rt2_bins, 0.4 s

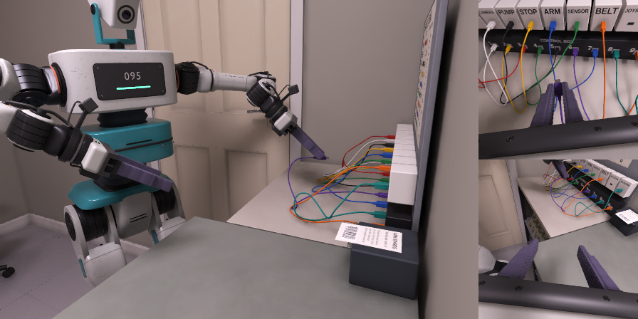R 400 -81 966, 18 82 -54, 98 -21 0, 80. L 498 406 941, 57 42 -71, 59 -81 -1, 16. Base. Camera 1013 -391 1193, -71 64 -27, 68 73 -4

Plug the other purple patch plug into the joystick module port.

0 128 128 128 128 128 128 96 181 75 143 128 126 86 255 128 128 128
